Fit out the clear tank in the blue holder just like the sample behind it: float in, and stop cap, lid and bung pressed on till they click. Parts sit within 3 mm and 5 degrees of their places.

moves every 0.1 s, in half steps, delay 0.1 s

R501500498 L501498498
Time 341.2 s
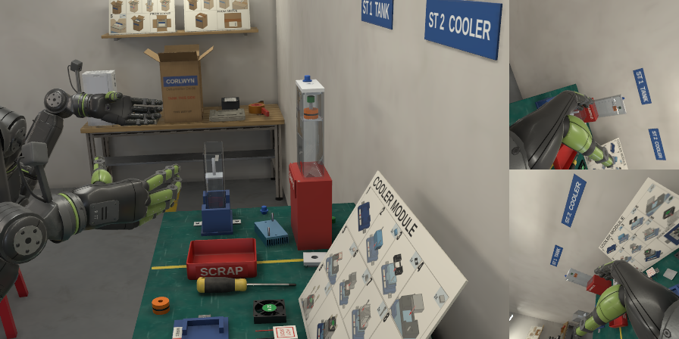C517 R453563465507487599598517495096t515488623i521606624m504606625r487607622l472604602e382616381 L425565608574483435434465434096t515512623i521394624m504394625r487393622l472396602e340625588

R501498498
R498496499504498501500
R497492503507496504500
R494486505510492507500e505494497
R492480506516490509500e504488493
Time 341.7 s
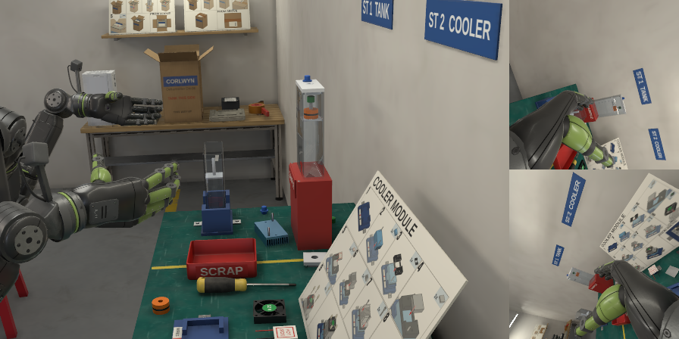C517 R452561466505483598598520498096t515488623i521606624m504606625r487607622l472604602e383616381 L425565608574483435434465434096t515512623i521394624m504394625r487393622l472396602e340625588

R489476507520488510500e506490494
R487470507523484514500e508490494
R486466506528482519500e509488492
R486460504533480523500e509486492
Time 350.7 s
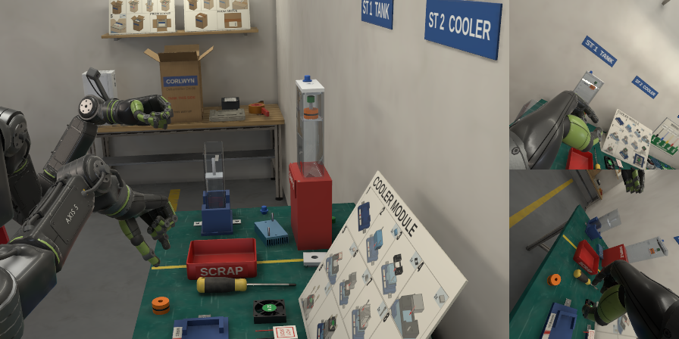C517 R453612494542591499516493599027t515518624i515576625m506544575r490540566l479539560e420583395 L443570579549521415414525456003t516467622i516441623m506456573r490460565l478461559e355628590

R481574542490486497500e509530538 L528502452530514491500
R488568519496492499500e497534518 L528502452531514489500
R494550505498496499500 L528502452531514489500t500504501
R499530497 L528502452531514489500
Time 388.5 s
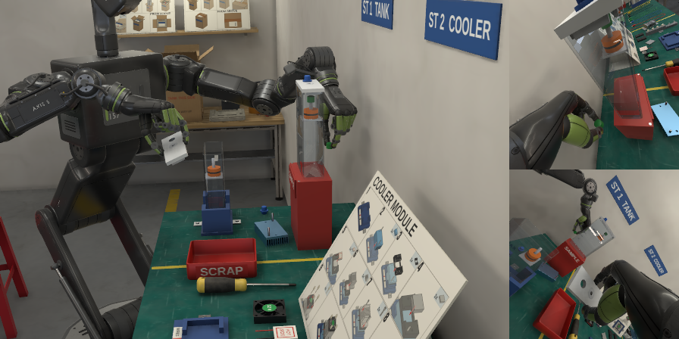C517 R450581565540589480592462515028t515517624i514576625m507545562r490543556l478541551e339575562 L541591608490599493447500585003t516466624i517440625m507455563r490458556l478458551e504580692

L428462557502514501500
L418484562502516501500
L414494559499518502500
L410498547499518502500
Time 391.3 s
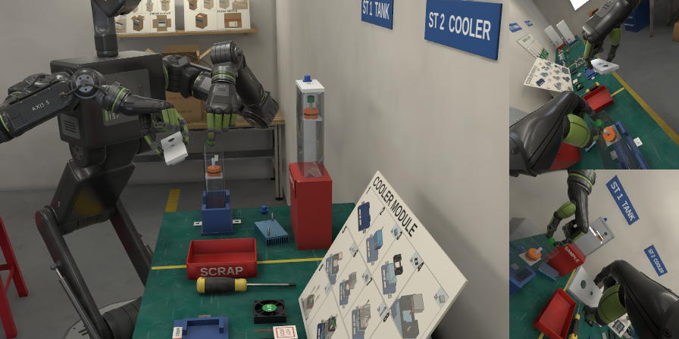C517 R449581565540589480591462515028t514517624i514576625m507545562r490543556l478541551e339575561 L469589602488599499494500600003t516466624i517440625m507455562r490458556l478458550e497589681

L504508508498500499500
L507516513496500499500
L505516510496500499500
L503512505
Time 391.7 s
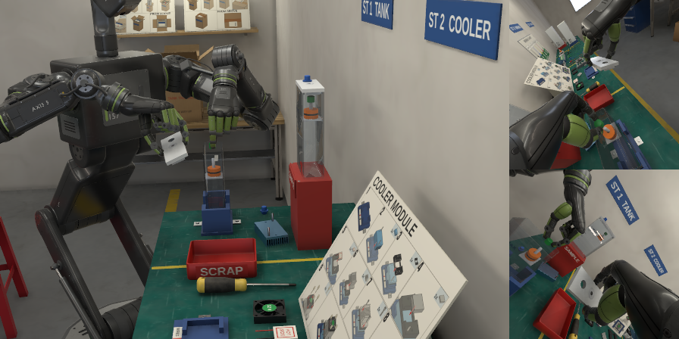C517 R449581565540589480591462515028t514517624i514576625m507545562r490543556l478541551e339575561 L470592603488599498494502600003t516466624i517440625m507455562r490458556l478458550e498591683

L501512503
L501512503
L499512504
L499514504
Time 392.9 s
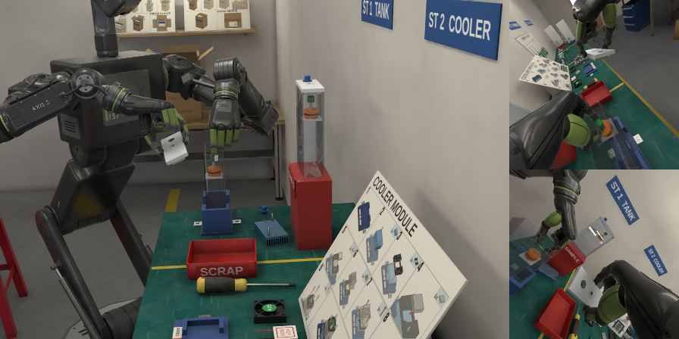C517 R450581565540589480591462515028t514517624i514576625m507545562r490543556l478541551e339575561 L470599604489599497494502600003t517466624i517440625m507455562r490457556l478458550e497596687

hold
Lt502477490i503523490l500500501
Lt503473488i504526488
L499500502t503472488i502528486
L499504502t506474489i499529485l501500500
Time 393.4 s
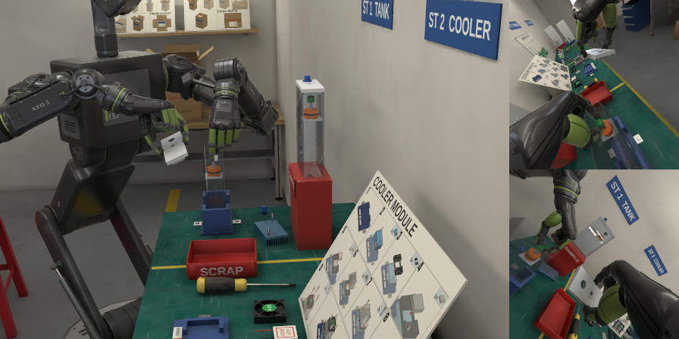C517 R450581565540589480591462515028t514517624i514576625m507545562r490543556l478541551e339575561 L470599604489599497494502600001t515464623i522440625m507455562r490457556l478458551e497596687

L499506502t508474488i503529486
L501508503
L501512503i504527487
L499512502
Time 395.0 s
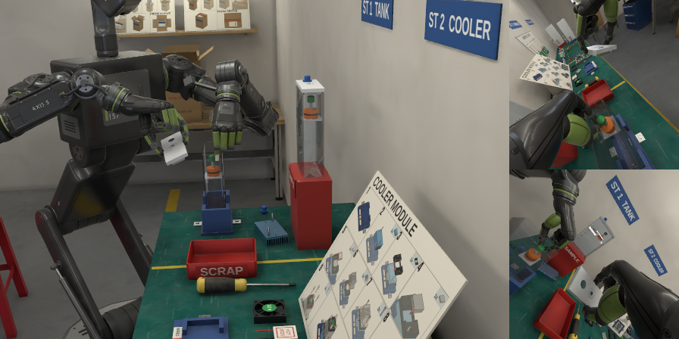C517 R449581565540589480592462515028t514517624i514576625m507545562r490543556l478541551e339575561 L471601604490599497494502600000t517463623i516442624m507456569r490460562l479461556e497597688

L499438504498500499500t499504500i499497500m500500502r500500502l500500502
L497426503496500501500t500499500i500501500r500500502
L495434503487500500500m499500502r500500502
L494458505476500497500i500502500r500500502
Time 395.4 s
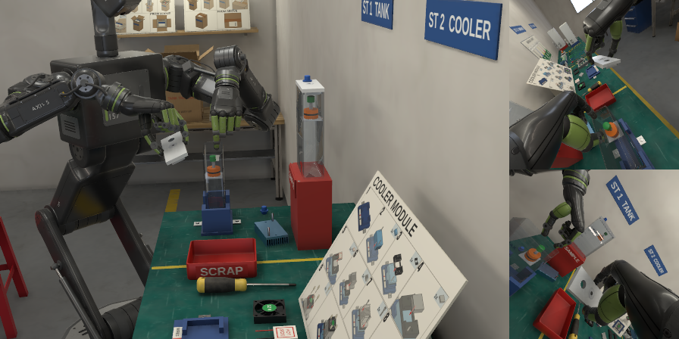C517 R449581565540589480591462515028t514517624i514576625m507545562r490543556l478541551e339575561 L471589604489599496494504600015t514474625i515432625m507456572r490460564l479461559e498590684

L496474507470500497500m500500502
L493482508469498499500
L494486506473498498500m500500501
L494490505482500498500
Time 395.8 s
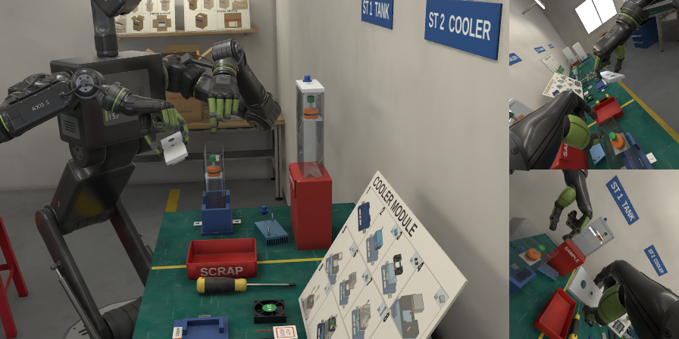C517 R450581565540589480591462515028t514517624i514576625m507545562r490543556l478541551e339575561 L470582603491597476494524597012t515472625i515434626m506456574r490460566l479461560e499593689

L495492503490500499500
hold
hold
hold
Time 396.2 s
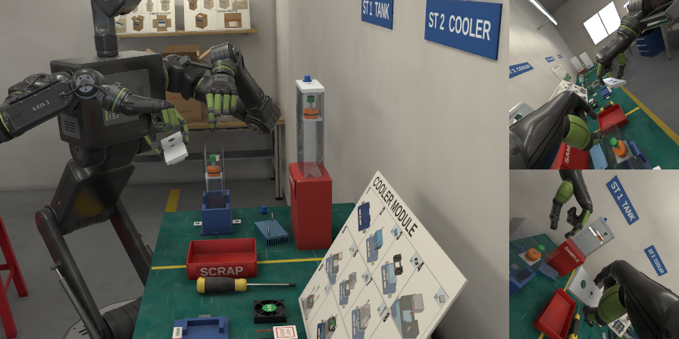C517 R450581565540589480591462515028t514517624i514576625m507545562r490543556l478541551e339575561 L469581603492594467494533594012t515473625i515434626m506456574r490460566l479461560e499596691

hold
Lt501500500i500499500
Lt515493499i500489501m500501504r500500501
Lt539476491i500464497m499491530r499500517l500501504
Lt549458476i507438484m497449551r496473548l497493529
Lt535445462i508442476m497404531r493421546l487458544
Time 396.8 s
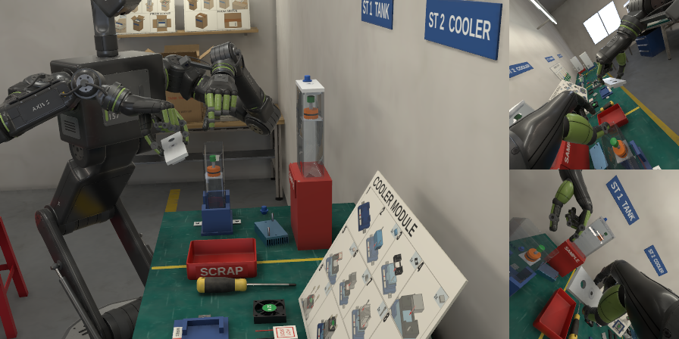C517 R450581565540589480591462515028t514517624i514576625m507545562r490543556l478541551e339575561 L469581603492594467494533594012t543459621i515410626m505454594r490461577l479462563e499596691

Lt502444457i508463478m499405499r493402515l477425525
Lt487462469i506485488r496424484l483426496
Lt489484488i504494494m501483487r500476488l495466490
Lt499501501i499508508m500500499r501497497l501490493
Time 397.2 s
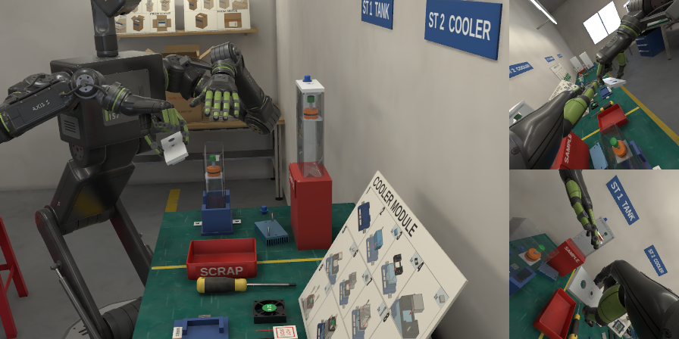C517 R450581565540589480591462515028t514517624i514576625m507545562r490543556l478541551e339575561 L469581603492594467494533594026t559398575i525360601m504353609r482361604l458386593e499596691

Lt499515510i492538524m500536517r501525514l501506505
Lt490528513i491569525m500585506r503567510l506536511
Lt478539508i495576513m502593470r506591476l515570493
Lt467544495i499551501m503563453r506569452l516566465
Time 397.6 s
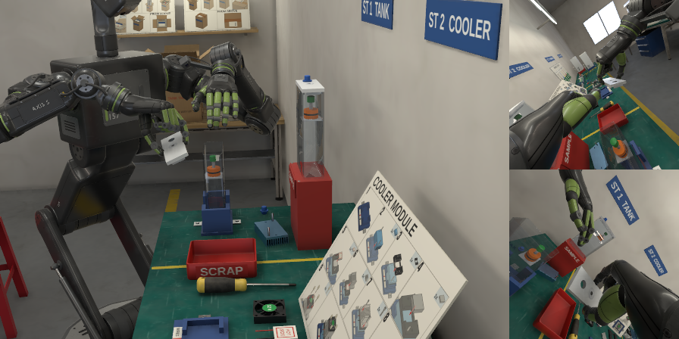C517 R450581565540589480591462515028t514517624i514576625m507545562r490543556l478541551e339575561 L469581603492594467494533594000t551417587i516411628m503417623r485412620l464408603e499596691

Lt476531494r504528454l506537458
Lt487517495i500506499r501504478l505509476
Lt495506498i500504499m500501494r500500492l504500494
L499502502t497503499i500504499l501500496
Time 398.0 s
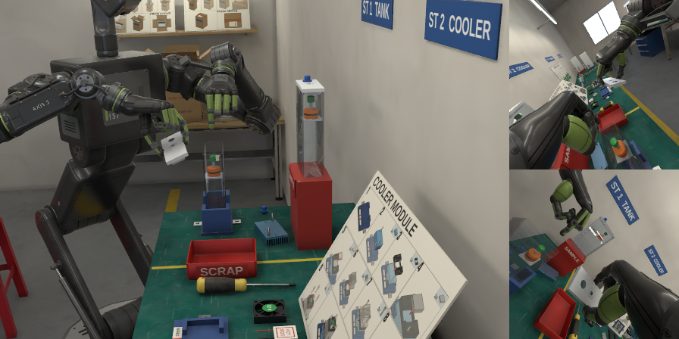C517 R450581565540589480591462515028t514517624i514576625m507545562r490543556l478541551e339575561 L469581603492594467494533594000t524453581i517447626m506457578r490460568l477462563e499596691

L499518502i501504499
L499534502498500499500
L499542502
L499542502
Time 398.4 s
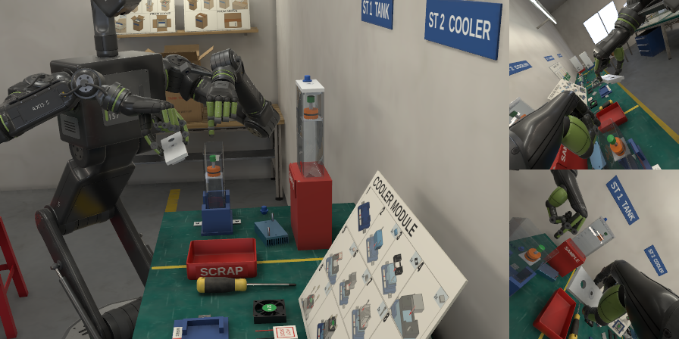C517 R450581565540589480591462515028t514517624i514576625m507545562r490543556l478541551e339575561 L469586603492594466494533594000t521456581i517452625m506457575r490460566l478462559e498599693

L497536501
L499530502
L499518502
hold
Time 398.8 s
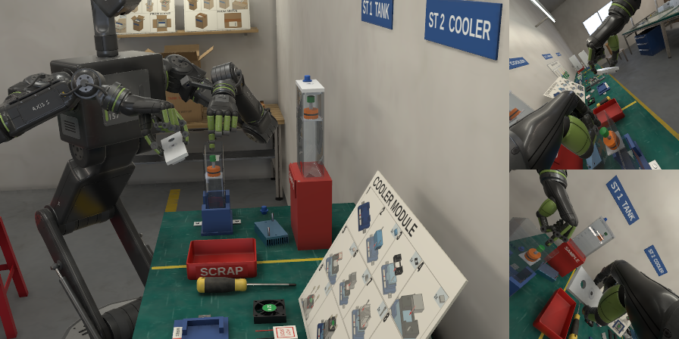C517 R450581565540589480591462515028t514517624i514576625m507545562r490543556l478541551e339575561 L469594603492594466494533594000t521456581i518452625m506457575r490460566l478462559e496604697

hold
L499498502
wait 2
L499500504
L499504504
L501508503501498498500
L501508503
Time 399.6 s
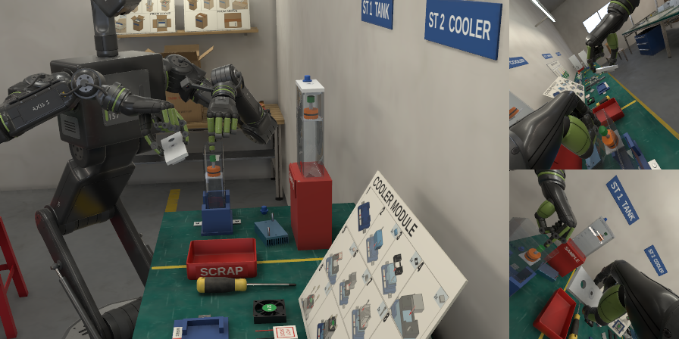C517 R450581565540589480591462515028t514517624i514576625m507545562r490543556l478541551e339575561 L469595603492594466494533594000t521456581i518452625m506457575r490460566l478462559e496605697

L499508504
L499508504
L499508502
L499510502
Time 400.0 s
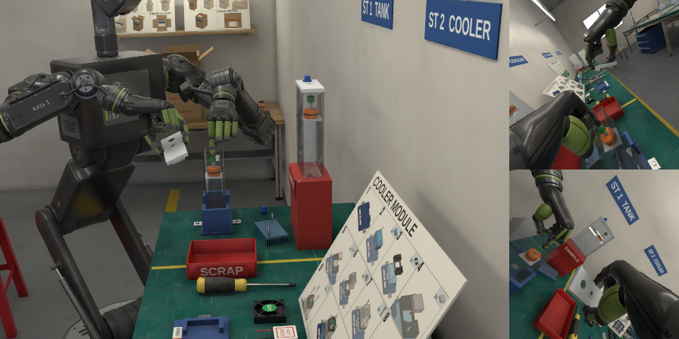C517 R450581565540589480591462515028t514517624i514576625m507545562r490543556l478541551e339575561 L469597603493594466494533594000t521456581i518452625m506457575r490460566l478462559e496606698

L499512502
L499516504i499501500
L501518504
L501522503
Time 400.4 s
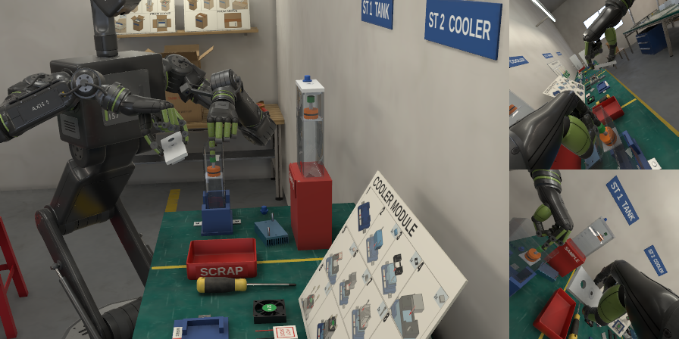C517 R449581565540589480591462515028t514517624i514576625m507545562r490543556l478541551e339575561 L469598603493594465494534594000t521456581i517451625m506457575r490460566l478462559e495607699

L501526503
L501530504
L501498503502500501500
hold
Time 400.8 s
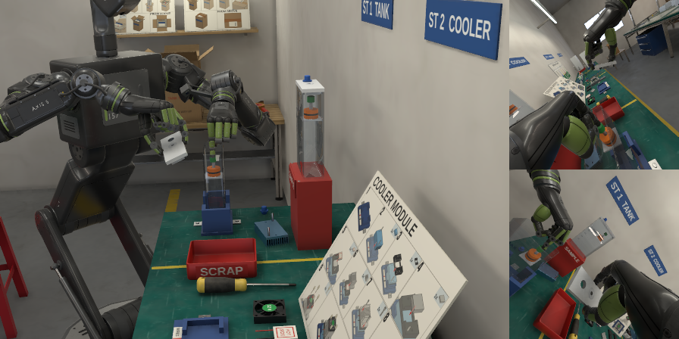C517 R449581565540589480591462515028t514517624i514576625m507545562r490543556l478541551e339575561 L469598603493593464494536593000t521456581i517451625m506457575r490460566l478462559e495607700

Li500502499
hold
hold
hold
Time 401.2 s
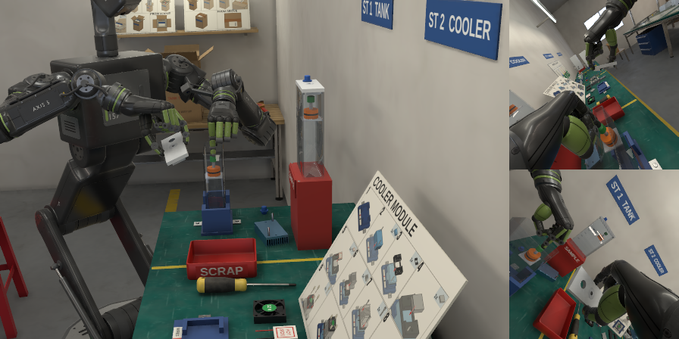C517 R450581565540589480592462515028t514517624i514576625m507545562r490543556l478541551e339575561 L469598603493593465494535594000t521456581i518454624m506457575r490460566l478462559e495607699

R509480524496502505500 L499472504504500499500
R520462548492504512500 L505442506i499499501
R529446568490506518500 L528430517499502491500
R535438582487508521500 L557438533497504482500i500498501
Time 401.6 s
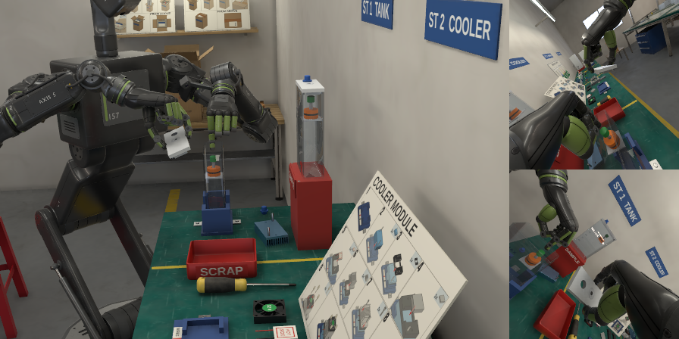C517 R451577570536591477593467514028t514517624i514576625m507545562r490543556l478541551e346572560 L469592603493594467494533594000t521456581i518454624m506457575r490460566l478462559e497603696

R538440592487508521500t503521495 L578460545496506478500
R539452596487510521500 L587480550497508476500
R540468601487510521500 L589488549496508474500
R540488601488508519500e611436547 L588490547495506475500
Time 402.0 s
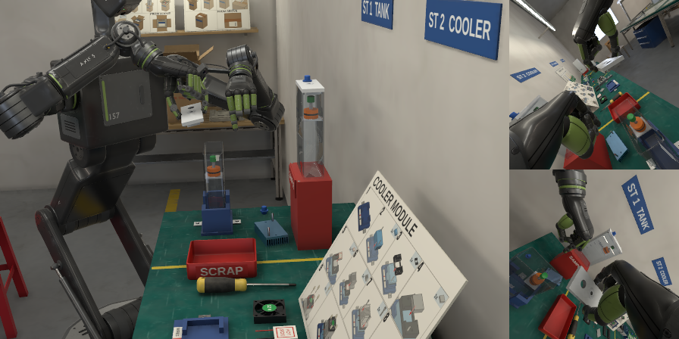C517 R459566588519593467598483510028t515518624i514576625m507545562r490543556l478541551e371558562 L486583611506593465503535594000t521456581i518452625m506457575r490460566l478462559e503596705

R537522589488508517500 L572492539496506480500
R530554572491508514500t500520496 L552494529497504484500
R515578540495504509500 L527496515499502491500
R502588513 L507496504
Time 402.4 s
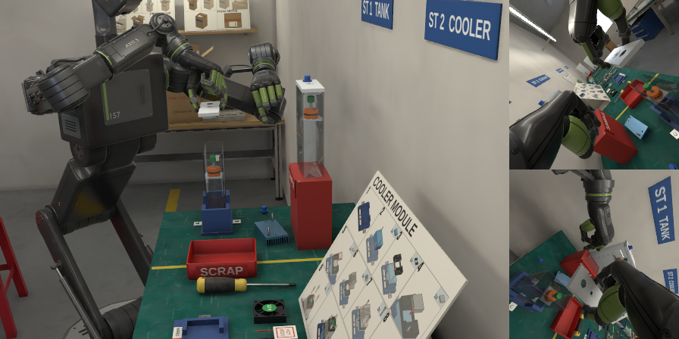C517 R468570607504591459600498504028t515518624i514576625m507545562r490543556l478541551e393549572 L503582620519590461513537592000t521456581i518452625m506457575r490460566l478462559e504594718

R496574501500500500500 L499496497501500498500
R496548499500500500500 L496498499
R497524501
hold
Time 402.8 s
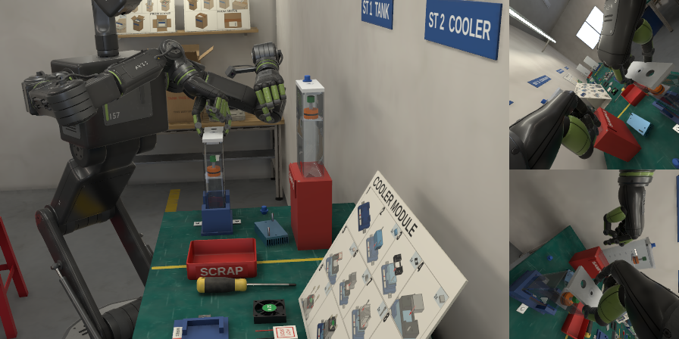C517 R468586609502591458600500503028t515518624i514576625m507545562r490543556l478541551e395558572 L504581620520590461514536592000t521456581i518452625m506457575r490460566l478462559e504594719

R497500501500500500500
hold
hold
hold
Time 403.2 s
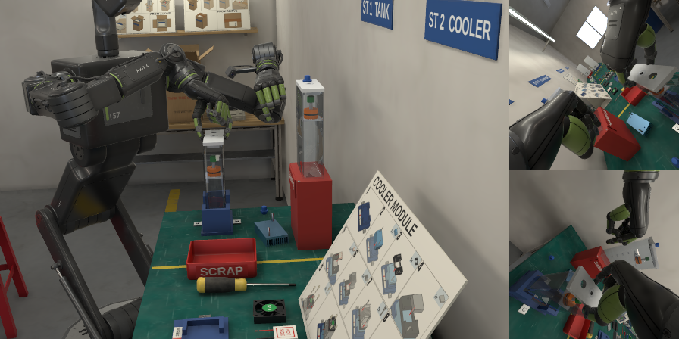C517 R469588609501591458600500503028t515518624i514576625m507545562r490543556l478541551e395559572 L504582621520590461514536592000t521456581i518452625m506457575r490460566l478462559e504594719

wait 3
L496496499
R494498498 L494496498
L494498498
hold
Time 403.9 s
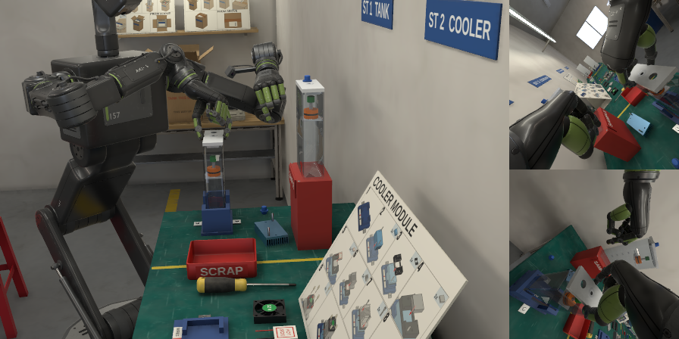C517 R468588609501591458600500503028t515518624i514576625m507545562r490543556l478541551e394559572 L504581620520590461514536592000t521456581i518452625m506457575r490460566l478462559e504594719

hold
R496506501
R492512500498498499500
R492514500
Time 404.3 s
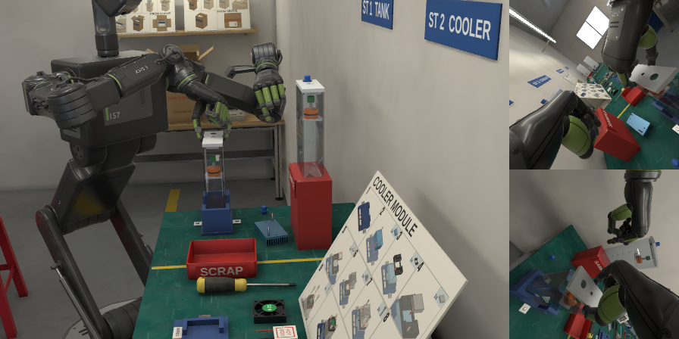C517 R468589609502591458600500504028t515518624i514576625m507545562r490543556l478541551e394559571 L504581620520590461514536592000t521456581i518452625m506457575r490460566l478462559e504594719

R496514499
R498512499
R497510501
hold
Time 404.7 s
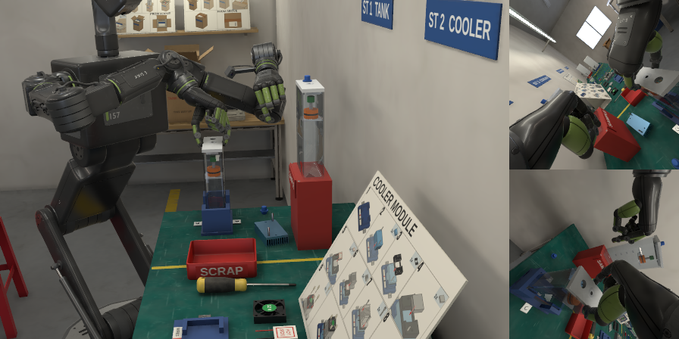C517 R468592609502590457600500504028t515518624i514576625m507545562r490543556l478541551e394561571 L504581620520590461514536592000t521456581i518452625m506457575r490460566l478462559e504594719

R496500501
hold
hold
R498498499
Re498490499
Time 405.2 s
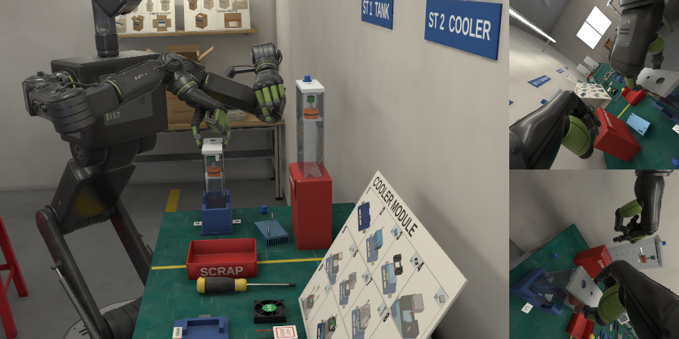C517 R467593609502590457600500504028t514518624i514576625m507545562r490543556l478541551e394562571 L504581620520590461514536592000t521456581i518452625m506457575r490460566l478462559e504594719

hold
hold
Rt501525494i504475494
Rt503537488i506463488m500500501
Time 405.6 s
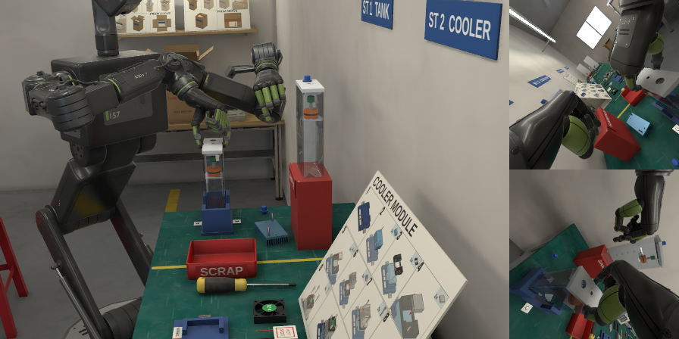C517 R468593609502590457600500504028t514518624i514576625m507545562r490543556l478541551e393560571 L504581620520590461514536592000t521456581i518452625m506457575r490460566l478462559e504594719

R497500501t503540486i506461485
R496504501t503541485i503460484
R496510501
R496512499t505541485m500500499
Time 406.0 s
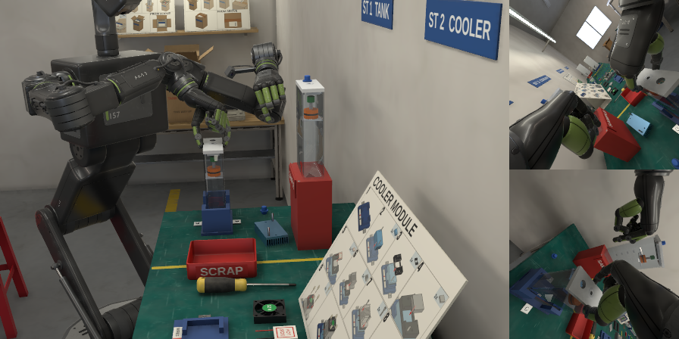C517 R468593609502590457600499504027t514518624i516575625m507545563r490543556l478541551e393561571 L504581620520590461514536592000t521456581i518452625m506457575r490460566l478462559e504594719

R496516501
R497520501
R498524499
hold
